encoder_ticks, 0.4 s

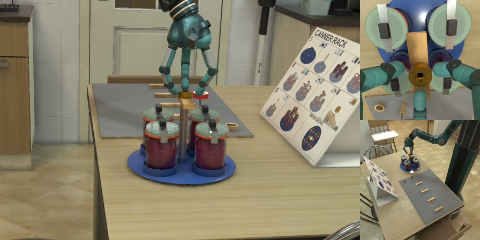R joints 62 19 82 10 -62 164, 318 -411 182, 0 0 -100, -67 74 0, 42, tips 0 -31 151, 24 14 151, -25 14 151. Torso joints 825. Base. Camera -172 -1592 509, 36 88 -30, 93 -36 5
2753,2260,2985,2166,1339,3915,42,0,-31,151,24,14,151,-25,14,151,825,0,0,2048

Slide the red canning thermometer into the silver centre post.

2704,2230,3087,2166,1266,3918,71,0,-44,152,39,22,152,-38,22,152,825,0,0,2048
